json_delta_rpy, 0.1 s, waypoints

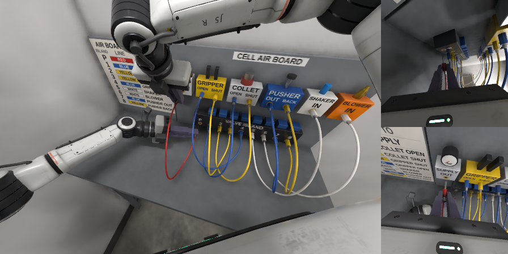R 519 -61 226, 46 -26 -85, -48 -88 0, 13. L 491 -115 61, -6 -95 -32, -17 -30 94, 13. Base. Head -13 47. Camera 147 -18 485, 66 -16 -73, -23 -97 0

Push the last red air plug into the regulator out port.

{"right": {"position": {"x": 8.0, "y": -0.8, "z": 1.0}, "rotation": {"roll": 0.0, "pitch": 0.0, "yaw": -0.6}, "grip": 0.00}, "left": {"position": {"x": 5.1, "y": -5.2, "z": 4.0}, "grip": 0.00}, "base": {"forward": 0.5, "left": -0.3, "turn_left": 0.0}, "head": {"pan": 0.0, "tilt": -0.3}}
